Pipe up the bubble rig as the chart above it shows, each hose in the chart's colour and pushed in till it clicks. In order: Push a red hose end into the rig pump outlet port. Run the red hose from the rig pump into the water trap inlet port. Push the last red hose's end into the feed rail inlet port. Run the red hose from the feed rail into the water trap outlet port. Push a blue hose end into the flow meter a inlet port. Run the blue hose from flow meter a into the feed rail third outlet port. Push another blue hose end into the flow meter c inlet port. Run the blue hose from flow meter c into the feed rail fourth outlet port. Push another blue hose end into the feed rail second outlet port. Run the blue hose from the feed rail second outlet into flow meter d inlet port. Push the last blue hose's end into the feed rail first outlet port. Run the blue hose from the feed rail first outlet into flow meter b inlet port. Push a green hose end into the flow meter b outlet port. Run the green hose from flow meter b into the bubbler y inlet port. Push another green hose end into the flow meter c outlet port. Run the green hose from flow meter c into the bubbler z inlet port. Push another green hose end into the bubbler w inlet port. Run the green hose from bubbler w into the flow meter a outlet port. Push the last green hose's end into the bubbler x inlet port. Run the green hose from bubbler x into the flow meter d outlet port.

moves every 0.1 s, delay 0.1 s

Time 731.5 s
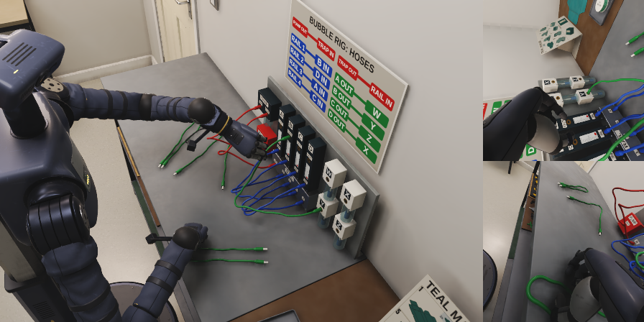C545 R463789437500600500503500600022t517521606i517572608m507543574r490540566l479539560e432748341 L517718473561568541445500583011t515472624i515434625m506457574r490460566l479461559e425717525

R500488500
R500480500
R503472499
R512468494500501502500
R523469487500502503500
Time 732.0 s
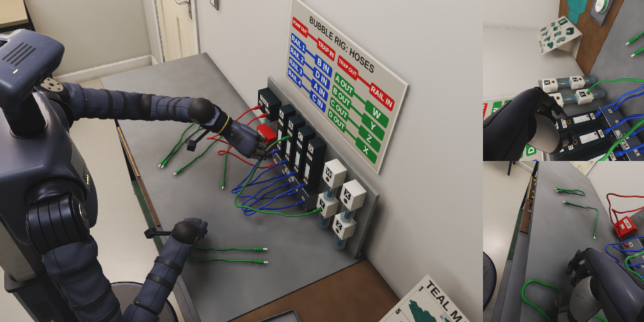C545 R463781436501600500503500600022t517521606i517572608m507543574r490540566l479539560e434748341 L517718473561568541445500583011t515472624i515434625m506457574r490460566l479461559e425717525

R534477482501503503500
R540486479501503504500
R542490478500503504500
R542489478500503504500
R542489478500503504500
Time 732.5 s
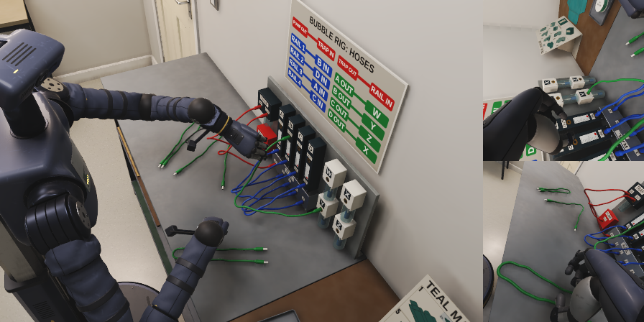C545 R481770427494600501508500600022t517521606i517572608m507543574r490540566l479539560e444741338 L517718473561568541445500583011t515472624i515434625m506457574r490460566l479461559e425717525

R542490478500503503500e516490500
R542490478500503503500
R540490479501503504500
R535491481501502503500
R527493485500502502500
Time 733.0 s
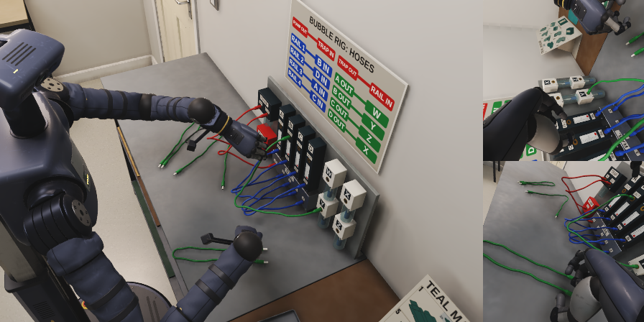C545 R503764416487599502514500599022t517521606i517572608m507543574r490540566l479539560e454735337 L517718473561568541445500583011t515472624i515434625m506457574r490460566l479461559e425717525

R519495490
R512497494500501501500
R505498497
hold
R500500500
